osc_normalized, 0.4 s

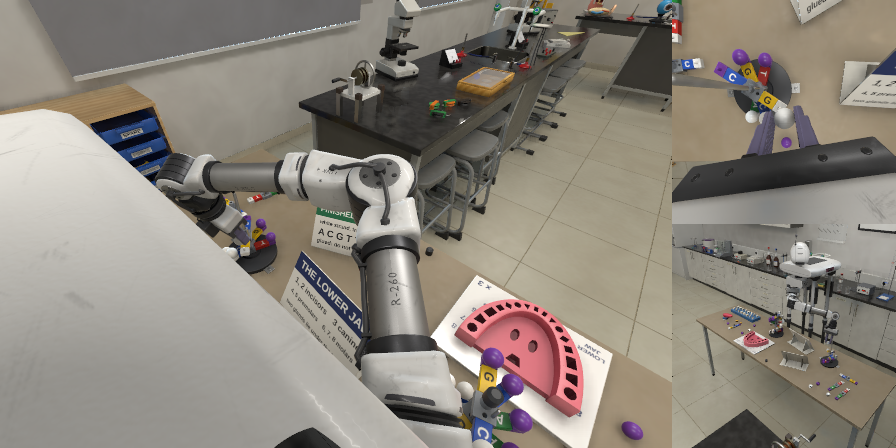R 429 573 153, 32 5 -95, 16 -99 0, 28. Base. Head 44 43. Camera 230 58 660, 53 51 -68, 69 -72 0

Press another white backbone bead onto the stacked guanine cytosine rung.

[-0.021, 0.031, -0.062, 0.000, 0.000, 0.000, 0.54, 0.000, 0.000, 0.000, 0.000, 0.000]
